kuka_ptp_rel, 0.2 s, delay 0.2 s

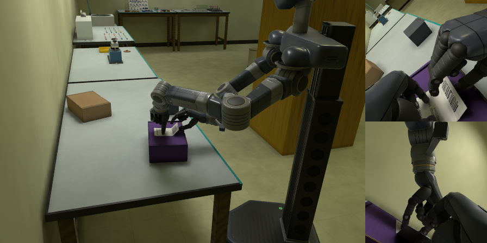R joints -8 47 -88 81 133 78 -84, 516 163 112, 80 17 -57, 56 11 82, 13, tips 15 26 123, 16 65 125, 7 45 69, -10 41 61, -22 40 55. L joints 44 79 -86 68 109 -67 -58, 566 177 93, 1 0 -100, -26 97 -1, 12, tips 13 -28 124, 15 -67 125, 6 -43 74, -10 -41 66, -21 -39 60. Torso joints 534. Base. Camera 338 1362 677, 11 -90 -41, -99 -13 2

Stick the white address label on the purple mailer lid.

R: PTP_REL {A1 0.30, A2 0.26, A3 -1.20, A4 0.97, A5 0.38, A6 1.21, A7 0.10}
R: GRIP(18.3)
R: SET_middle({middle_x -1.0, middle_y 0.2, middle_z 1.1})
L: PTP_REL {A1 0.05, A2 0.13, A3 0.06, A4 0.13, A5 0.04, A6 -0.06, A7 0.12}
L: GRIP(14.3)
SET_torso({t1 -1.1})
